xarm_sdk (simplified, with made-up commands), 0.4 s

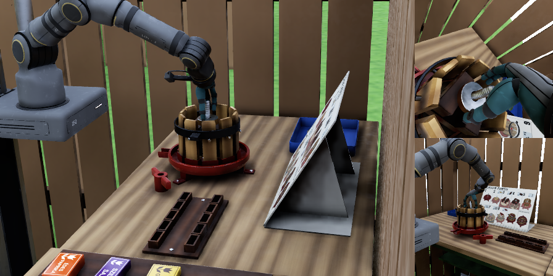R 545 23 170, 3 2 -100, 0 100 2, 70, tips 13 -2 104, 20 81 105, 6 81 105. Base. Camera 984 -1471 670, -27 90 -35, 96 27 -4
arm.set_servo_cartesian([544.9, 23.0, 170.0, 178.9, 1.7, -180.0])
arm.set_gripper_position(743)
arm.move_thumb(12.8, -2.4, 104.4)
arm.move_index(20.5, 80.8, 105.4)
arm.move_middle(5.6, 80.5, 105.2)
base.move(0.0, 0.0, 0.0)

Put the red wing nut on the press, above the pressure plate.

arm.set_servo_cartesian([497.0, -12.8, 220.8, 178.1, 1.6, -189.2])
arm.set_gripper_position(749)
arm.move_thumb(12.9, -2.3, 104.4)
arm.move_index(20.4, 81.0, 105.4)
arm.move_middle(5.5, 80.8, 105.2)
base.move(0.0, 0.1, 0.0)
